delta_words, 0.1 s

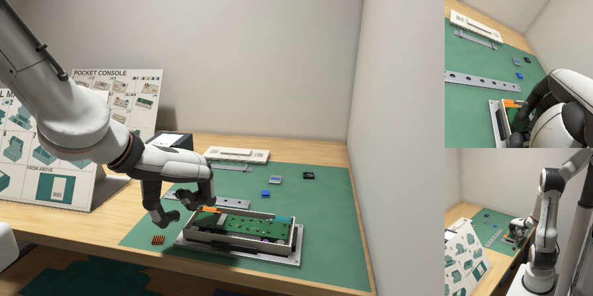R -84 346 521, 12 99 9, 78 -15 60, 10, tips 25 44 155, 25 89 157, 9 62 105, -14 57 94, -31 56 84. Base. Camera 1199, -1 36 93, 100 4 0

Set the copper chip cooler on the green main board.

R left 12 down 2 near 2 ccw 9 tipleft 1 open 1t500500500i500500500m500500500l500500500 B500500500
